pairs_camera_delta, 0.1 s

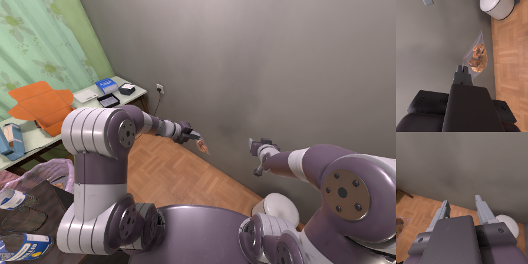R 284 51 620, 20 -21 96, 98 14 -17, 62. L -4 21 664, 72 19 67, -56 73 39, 2. Base. Head 5 48. Camera 1510, 0 -67 -74

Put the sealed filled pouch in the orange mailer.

R: position x=+1 y=+0 z=+2 rotation rx=-0.1 ry=+0.0 rz=+0.0 | L: position x=+1 y=-1 z=+2 rotation rx=-0.1 ry=+0.0 rz=+0.1 grip=+2 | base forward=+5 left=+1 turn_left=+0.5
